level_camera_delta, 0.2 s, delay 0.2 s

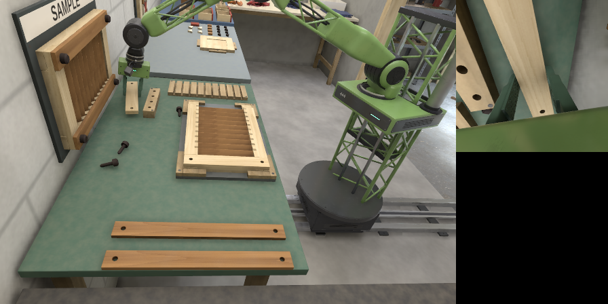R -327 551 1055, -15 99 -4, -96 -16 -25, 45. Base. Camera 564, 6 60 80, 99 -11 0

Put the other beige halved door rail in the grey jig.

R508468499501496500490 B500500500
